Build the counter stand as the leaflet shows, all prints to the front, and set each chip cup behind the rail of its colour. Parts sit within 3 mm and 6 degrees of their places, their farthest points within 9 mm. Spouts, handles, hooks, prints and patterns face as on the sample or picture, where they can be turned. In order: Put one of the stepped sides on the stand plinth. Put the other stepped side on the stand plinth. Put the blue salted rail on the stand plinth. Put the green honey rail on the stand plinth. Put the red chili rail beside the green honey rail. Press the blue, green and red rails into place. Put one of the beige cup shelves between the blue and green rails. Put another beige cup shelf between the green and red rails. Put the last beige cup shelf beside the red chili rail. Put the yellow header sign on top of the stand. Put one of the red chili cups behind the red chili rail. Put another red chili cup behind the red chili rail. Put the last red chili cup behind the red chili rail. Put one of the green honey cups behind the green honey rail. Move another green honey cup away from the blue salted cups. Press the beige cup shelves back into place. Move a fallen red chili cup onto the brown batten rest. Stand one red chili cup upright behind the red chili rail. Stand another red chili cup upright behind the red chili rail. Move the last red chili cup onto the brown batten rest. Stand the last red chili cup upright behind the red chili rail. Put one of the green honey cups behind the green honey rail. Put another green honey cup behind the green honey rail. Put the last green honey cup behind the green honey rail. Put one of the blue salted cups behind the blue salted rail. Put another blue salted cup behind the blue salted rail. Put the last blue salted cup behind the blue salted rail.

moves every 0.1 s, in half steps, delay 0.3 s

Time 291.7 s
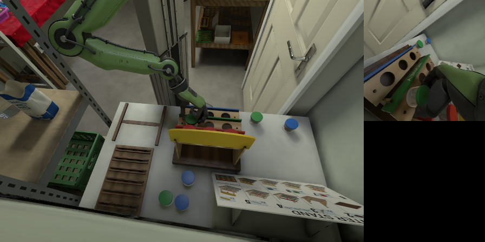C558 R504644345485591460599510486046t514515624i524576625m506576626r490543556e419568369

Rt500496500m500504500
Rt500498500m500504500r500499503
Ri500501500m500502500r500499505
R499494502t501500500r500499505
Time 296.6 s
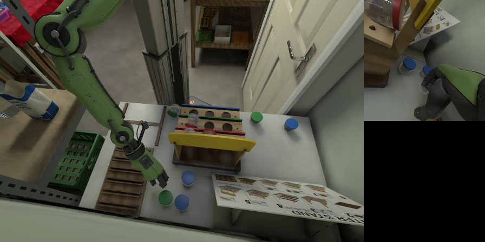C558 R465660295494599491578499437056t515511624i524582625m506582625r490540566e426555351

R455482524519474499500
R460482523515478498500
R469484520513482500500
R479490515508490500500
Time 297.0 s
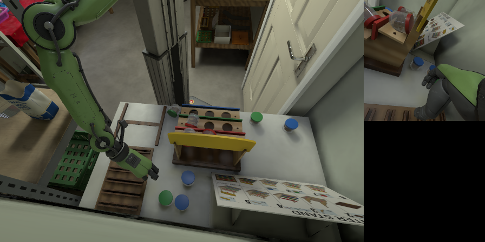C558 R456657300495600503589506454056t515511624i524582625m506582625r490540566e427548347

R489494507504496499500
hold
R500498500500500500500
hold
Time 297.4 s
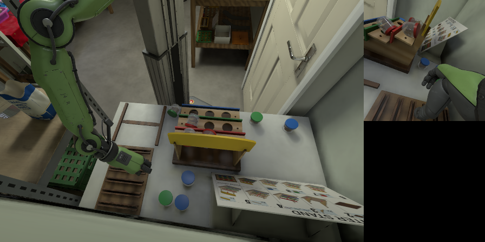C558 R451655303495600509592508463056t515511624i524582625m506582625r490540566e428546346

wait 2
B504500505
B516500519
R504500499 B530501535
B540501542
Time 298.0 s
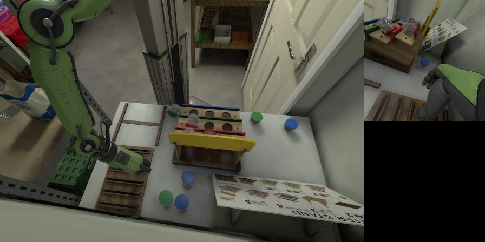C558 R452655303495600509593507463056t515511624i524582625m506582625r490540566e429546345

R515502495 B540501540
B532500531
B516500514
R485496508
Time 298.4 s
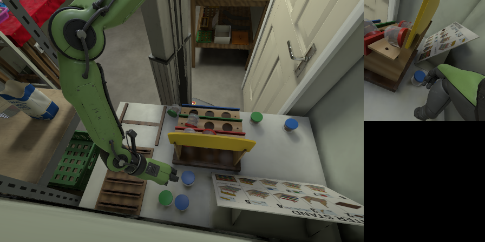C558 R485655290494599508597508475056t515511624i524582625m506582625r490540566e455546330

hold
hold
R505500498
hold
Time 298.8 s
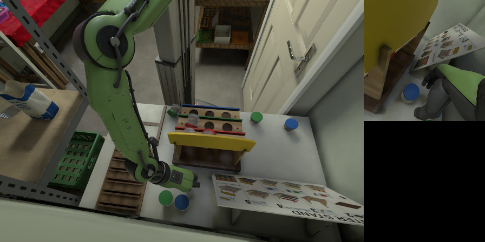C558 R490655289494600508597508477056t515511624i524582625m506582625r490540566e461546327

hold
hold
hold
hold
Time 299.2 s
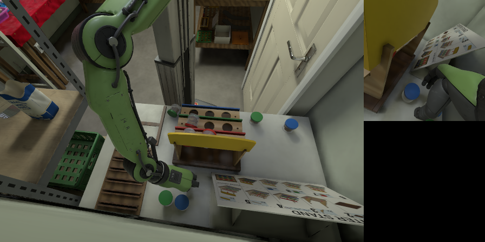C558 R492655288494599508597508478056t515511624i524582625m506582625r490540566e461546327

hold
R499502497499504502500
R494504495501510503500
R486506491500518504500
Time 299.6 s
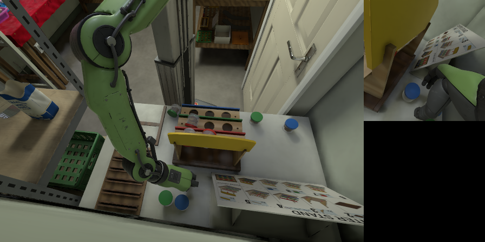C558 R491655288494599508597508478056t515511624i524582625m506582625r490540566e461546327

R482508487499524506500
R479510483501530507500
R478510481498536508500
R476510480498536508500
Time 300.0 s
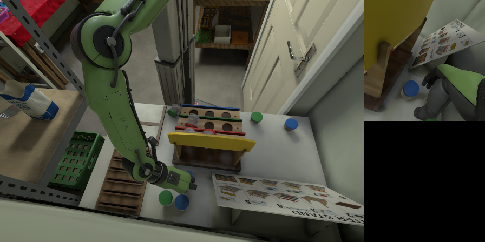C558 R489656287492599509594511467056t515511624i524582625m506582625r490540566e460546327

R478510481497536507500
R479510479497536507500
R482508478495536506500
R484506479493536505500
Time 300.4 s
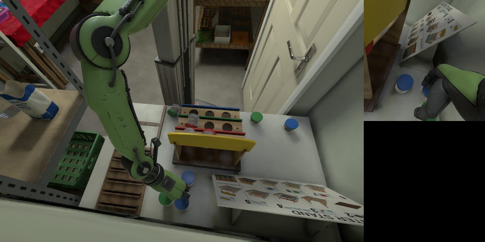C558 R484658282489599510581515444056t515511624i524582625m506582625r490540566e459547328

R485506481493536505500
R485504484491534505500
R485504484490534506500
R487506489489534504500
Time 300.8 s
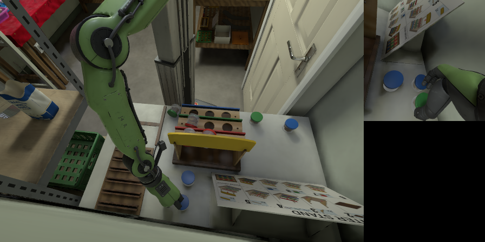C558 R480660278488599510563515424056t515511624i524582625m506582625r490540566e459548329

R490508493488534503500
R493510497487532500500
R496508498489528499500
R497506501492520498500
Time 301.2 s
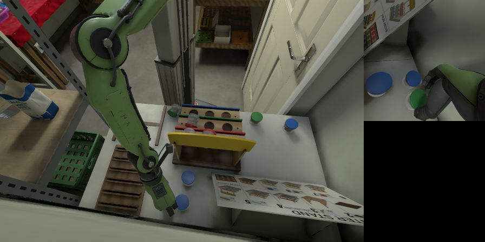C558 R477661275487599505542510410056t515511624i524582625m506582625r490540566e458549330

R499504502494512499500
hold
R502500501500502500500
R500500500
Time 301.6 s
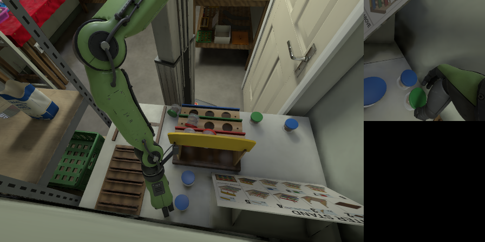C558 R476662275488599501528504404056t515511624i524582625m506582625r490540566e456552332

R500500500500500500500
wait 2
R499506502
R501512503498500499500
R501518503496500498500
R501522503496500498500
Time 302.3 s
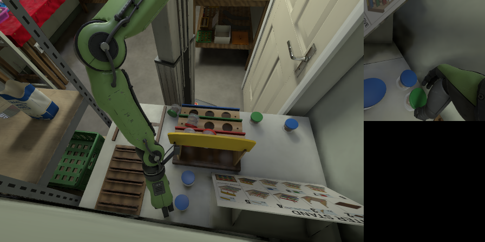C558 R477663275488599501527504404056t515511624i524582625m506582625r490540566e456552333

R501520503496500498500
R502516501
hold
hold
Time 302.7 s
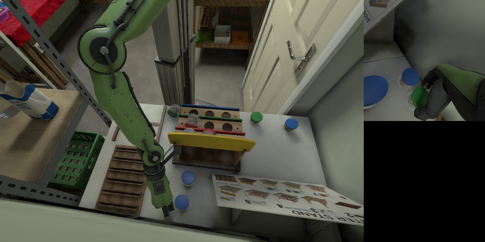C558 R477667276489599498527501404056t515511624i524582625m506582625r490540566e454559337

hold
R500500500t500504500i500496500m500496500
Rt500505500i500495500m500495500
Rt500505500i500495500m500495500
Rt500504500i500495500m500495500
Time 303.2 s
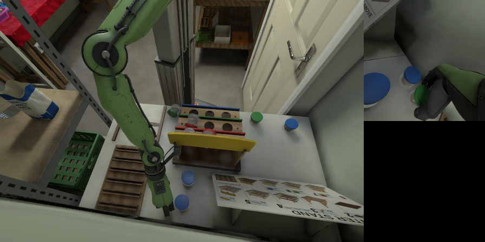C558 R477668276490599498527500404056t515511624i524582625m506582625r490540566e454561338

Rt500499500i500495500m500495500
Rt500503500i500499500m500499500
Rt500508499i500499500m500498499r500500498
Rt501514498i499498499m500497498r500500497
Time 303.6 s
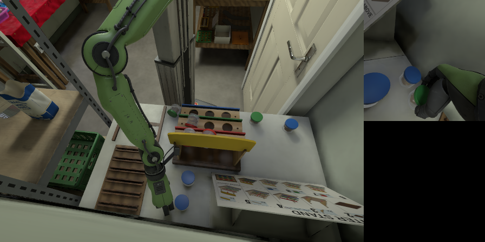C558 R477668276490599498527500404046t515515624i524576625m506576626r490540566e454561338

Ri499496499m500496498r500500497
R500492500t501512498i499493499m500493498r500500497
R500484500504498502500t501511499m500493499r500500497
R502480501506490501500r500500497
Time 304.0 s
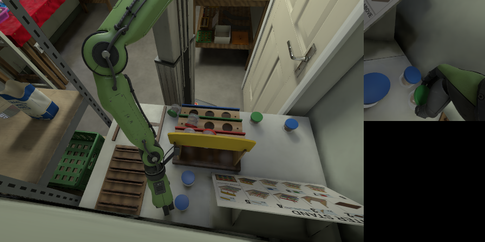C558 R477668276490599498527500404045t515517624i524577625m506577625r490540564e454561338

R501482503509482500500r500500497
R500482504513476500500
R499484506514470498500t501513498r500501498
R503484508515466496500
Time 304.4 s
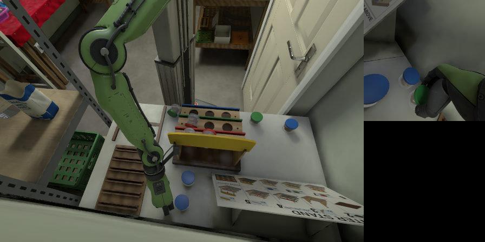C558 R477665276489599500531503405044t515516624i523576625m506576625r490540560e455555335

R505482509515464496500
R508480511514464494500r500501498
R512480512514466494500
R517480515513466491500
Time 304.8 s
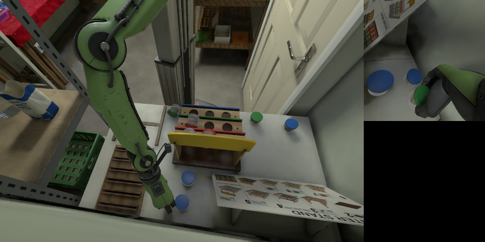C558 R477662277490599508551512415044t515516624i523576625m506576625r490541557e457550331

R522478515511466490500
R523476516510466489500
R528474516510464489500
R532474517508464488500
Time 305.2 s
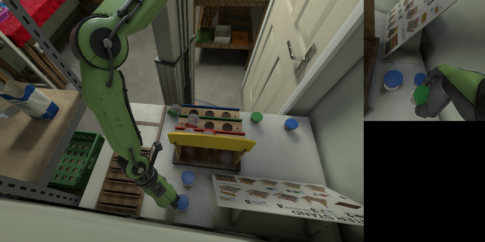C558 R480658280493599515572516432044t515516624i523576625m506576625r490542556e459547329

R537474520508466488500
R544472519507466486500
R548470521506464487500
R553468519504464487500
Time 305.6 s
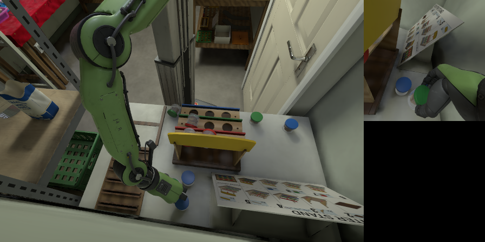C558 R486653284496598519588513454044t515516624i523576625m506576625r490542556e462545326

R559468520504464487500
R569466518502466487500
R578466518501466489500
R591464515497466488500
